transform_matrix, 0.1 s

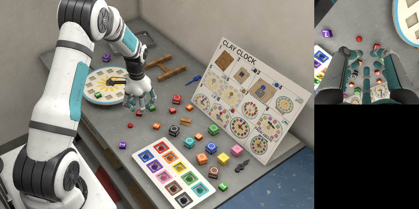R 501 345 869, 0 1 -100, 100 -1 0, 40, tips 0 -28 146, 26 -9 146, 16 23 146, -17 23 147, -26 -9 147. Base. Camera 1 -549 1838, 40 61 -69, 82 -57 -3
matrix: 0.012 1.000 0.000 0.501 1.000 -0.012 0.006 0.345 0.006 0.000 -1.000 0.869; gripper: 0.040; thumb: 0.000 -0.028 0.146; index: 0.026 -0.009 0.146; middle: 0.016 0.023 0.146; ring: -0.017 0.023 0.147; little: -0.026 -0.009 0.147
base: 0.000 0.000 0.000

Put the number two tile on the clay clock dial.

matrix: 0.012 1.000 0.002 0.519 1.000 -0.012 0.000 0.303 0.000 0.002 -1.000 0.865; index: 0.026 -0.009 0.147; little: -0.027 -0.009 0.147
